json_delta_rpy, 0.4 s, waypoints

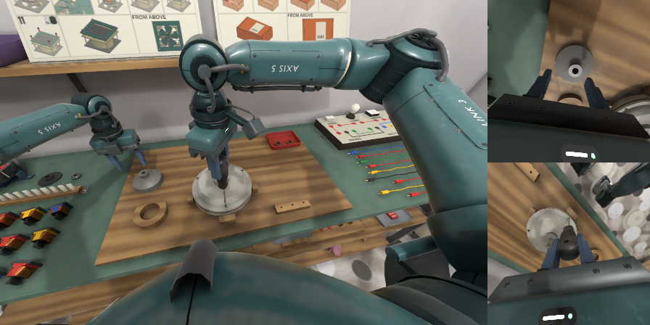R 371 -21 249, -1 0 -100, -84 54 0, 31. L 583 274 120, 1 0 -100, 9 -100 0, 64. Base. Camera 109 -18 518, 70 -16 -70, -22 -98 0

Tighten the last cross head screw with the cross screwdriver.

{"right": {"position": {"x": 1.4, "y": -0.9, "z": 0.3}, "rotation": {"roll": 0.0, "pitch": 0.0, "yaw": 52.9}, "grip": 0.20}, "left": {"position": {"x": 0.0, "y": -0.1, "z": -0.2}}}
